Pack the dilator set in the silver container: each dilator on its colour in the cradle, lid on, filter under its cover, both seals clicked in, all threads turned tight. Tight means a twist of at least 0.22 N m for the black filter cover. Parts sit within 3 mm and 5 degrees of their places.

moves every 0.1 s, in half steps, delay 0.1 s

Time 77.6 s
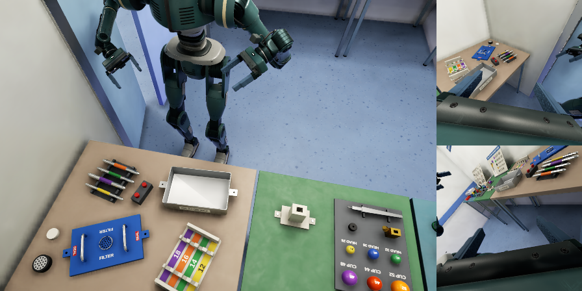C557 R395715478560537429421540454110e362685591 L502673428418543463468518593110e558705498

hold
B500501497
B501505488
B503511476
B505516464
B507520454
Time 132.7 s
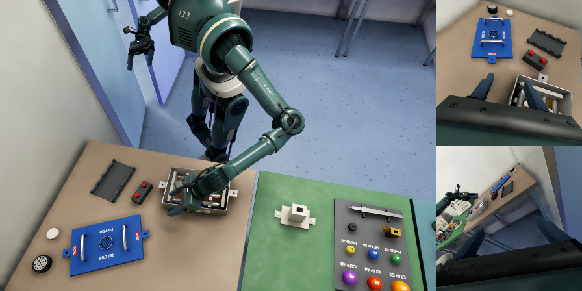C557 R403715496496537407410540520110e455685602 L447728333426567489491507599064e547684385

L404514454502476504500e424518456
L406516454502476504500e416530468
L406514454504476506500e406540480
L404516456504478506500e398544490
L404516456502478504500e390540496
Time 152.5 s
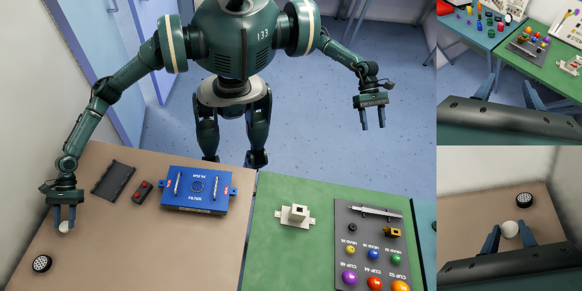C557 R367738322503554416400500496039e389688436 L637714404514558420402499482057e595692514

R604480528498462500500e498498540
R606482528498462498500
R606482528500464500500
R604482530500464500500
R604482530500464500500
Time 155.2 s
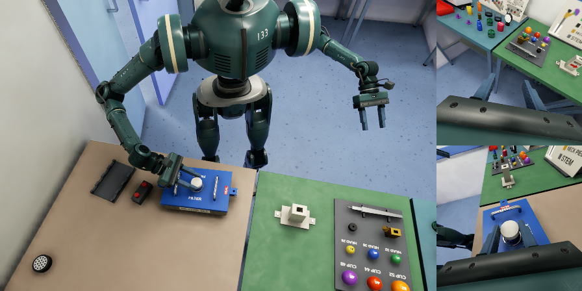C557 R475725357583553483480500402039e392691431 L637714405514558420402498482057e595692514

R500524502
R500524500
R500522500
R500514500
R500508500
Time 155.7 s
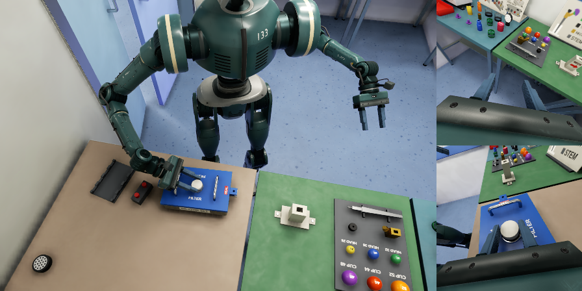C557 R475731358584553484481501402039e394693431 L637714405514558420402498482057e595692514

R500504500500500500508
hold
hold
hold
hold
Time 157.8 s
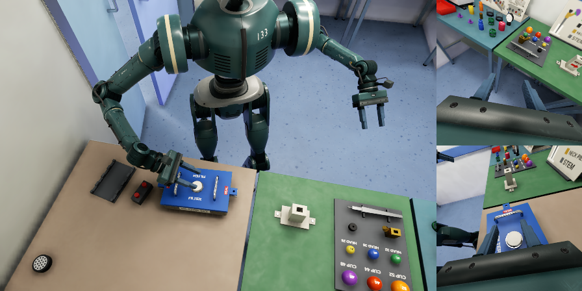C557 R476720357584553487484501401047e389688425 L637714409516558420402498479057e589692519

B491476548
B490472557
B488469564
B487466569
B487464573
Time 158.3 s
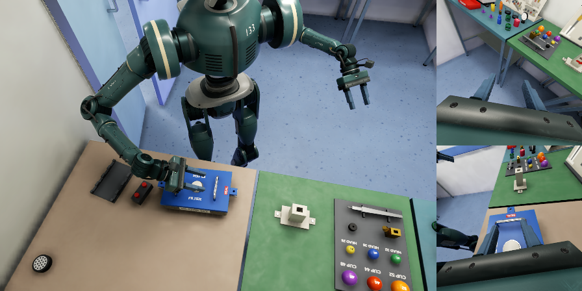C557 R483720355585553505505501400047e383688402 L630714439532558425409498459057e558692537

B487463575
B487463575
B487464574
B487466571
B488468566
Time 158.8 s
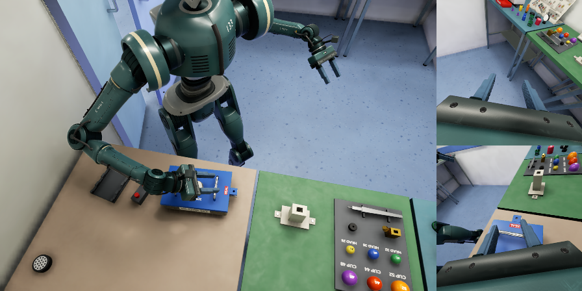C557 R493720355580553528533501405047e384688372 L610714477552558437424498435057e513692551

B490471559
B491475551
B492480542
B494485532
B496490520
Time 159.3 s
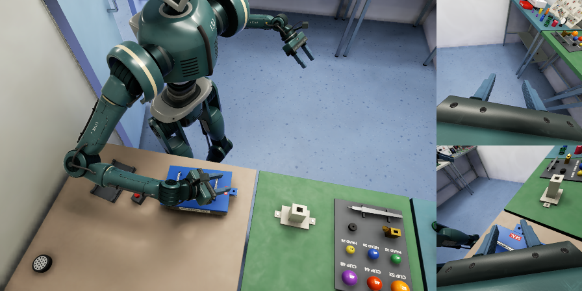C557 R500720356573553544551501414047e389688353 L590714498563558449438499422057e484692552

B498496509
hold
hold
hold
hold
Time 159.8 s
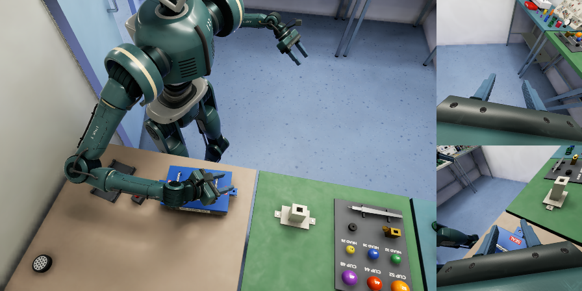C557 R501720356572553546553501415047e389688351 L588714501565558450440498420057e482692552

hold
hold
R500488500
R494476498500500500521
R480470492496498502500
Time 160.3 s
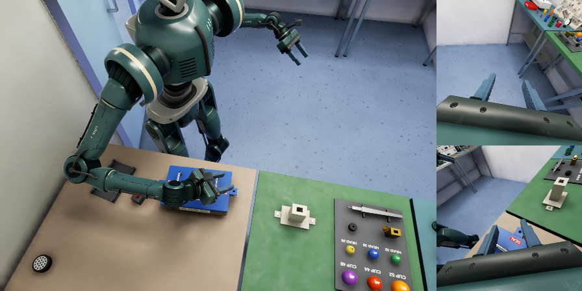C557 R500717356572553545553501415055e389687350 L588714501565558450440498420057e481692552

R462472486494494504500
R436488476490490508500
R416508470488488510500
R408518466486486510500
R404518464484486510500
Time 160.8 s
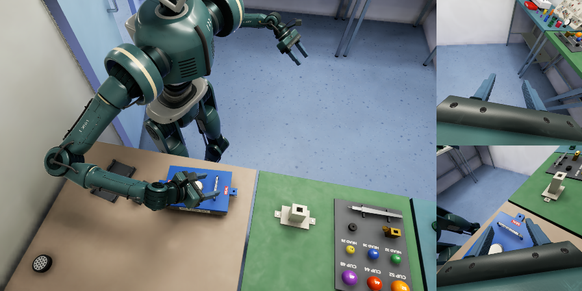C557 R482716349564562546560497420068e378676352 L587714501565558450440498420057e481692552

R402518462484486510500
R400520462484486512500
R400520462486486512500
R402522460486486512500
R402520460484486512500
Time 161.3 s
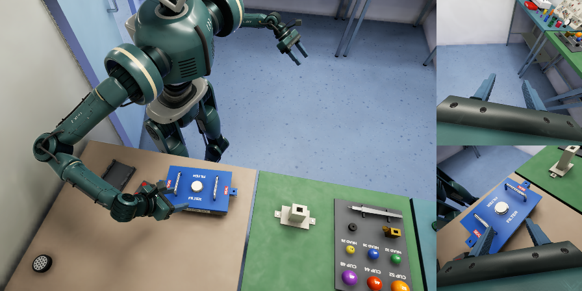C557 R455721338551574543571493430068e369674361 L587714501565558450440498420057e481692552

R400520460484486512500
R400520460484486510500e488514532
R400520460484486510500e492516528
R400520460484486512500
R398522460484486514500
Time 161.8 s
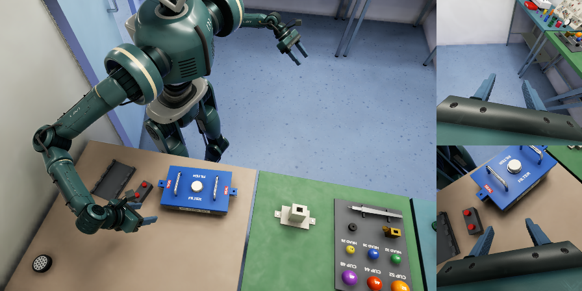C557 R428725328538585537580490441068e366675369 L587714501565558450440498420057e481692552

R400520460484486512500
R400520460484486512500e494500512
R400520460484488512500e498508512
R400520460484488512500
R400518460484486512500
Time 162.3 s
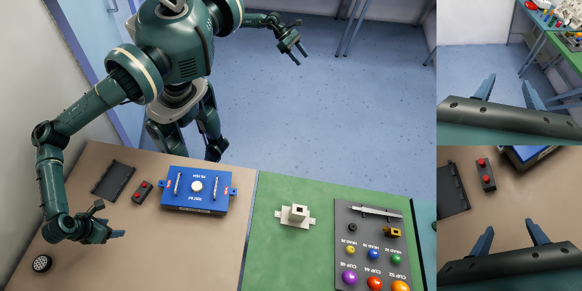C557 R401730317525593528588491453068e364675372 L587714501565558450440498420057e481692552

R400518458484486512500
R400518458484486512500e502502498
R400518458484486512500e506508496
R400518460484488512500e504502492
R400518458484488512500e508506488
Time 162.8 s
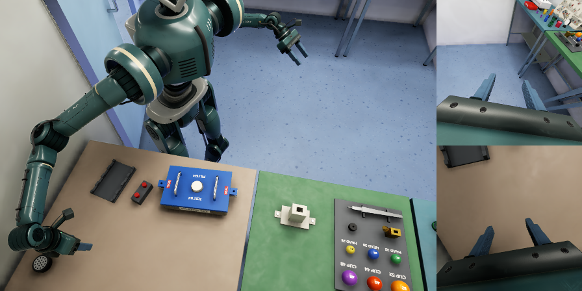C557 R374734305513598517594494466068e364674370 L587714501565558450440498420057e481692552

R400518458484486514500e510504484
R402518458484486514500e510494480
R408514462484488512500e508488476
R418514466486490510500e510488474
R440510476490492508500
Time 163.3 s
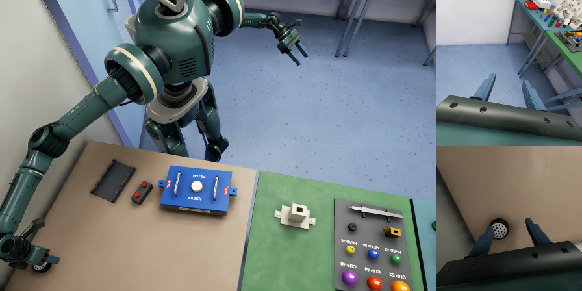C557 R349738295502600505597499478068e367672364 L587714501565558450440499420057e481692552

R464506484494494506500
R484504492
R494502496498500502500
hold
hold
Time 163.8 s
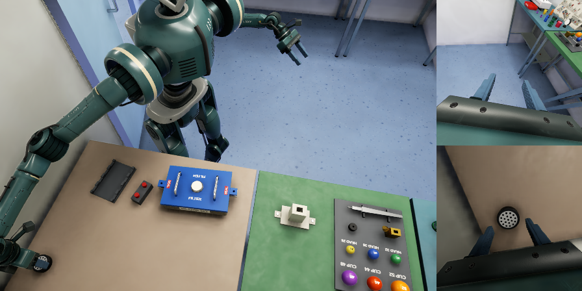C557 R344739293499600502598501480068e368672362 L587714501565558450440498420057e481692552

hold
R500510502
R498522504
R498536504
R498542504
R500538502
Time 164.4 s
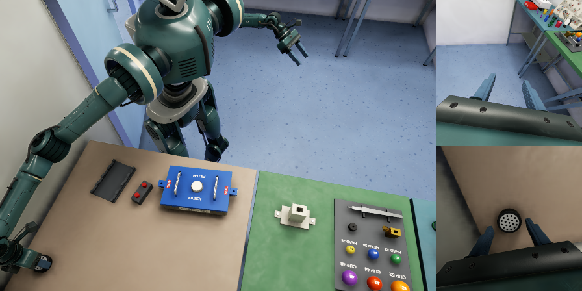C557 R344745294499600502598501480068e370674361 L587714501565558450440498420057e481692552

R500526500
R500512500
hold
hold
R500500500500500500460
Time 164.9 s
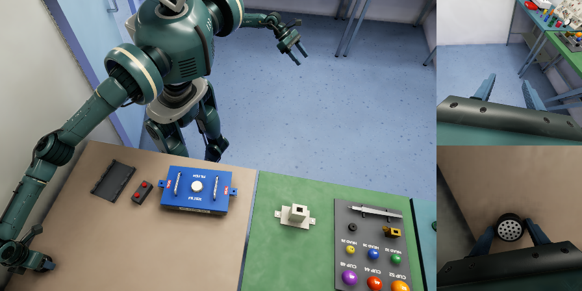C557 R344750294499600502598501480068e371676360 L587714501565558450440498420057e481692552

R500500500500500500460
R500500500500500500460
R500500500500500500460
R500500500500500500490
R500500500500500500490
R500500500500500500490
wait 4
R502486500
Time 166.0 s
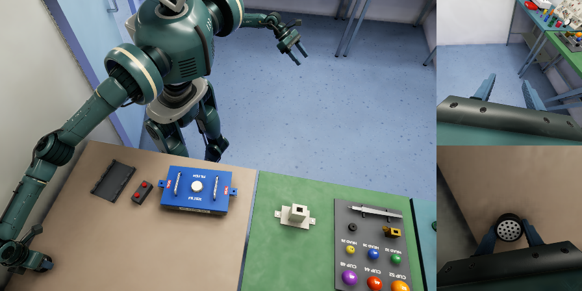C557 R344750294499600502598501480053e371676360 L587714501565558450440498420057e481692552

R506474502500498500500
R522466512500490498500
R540464522500482498500
R562470532500474500500
R580478538500466500500e482522558
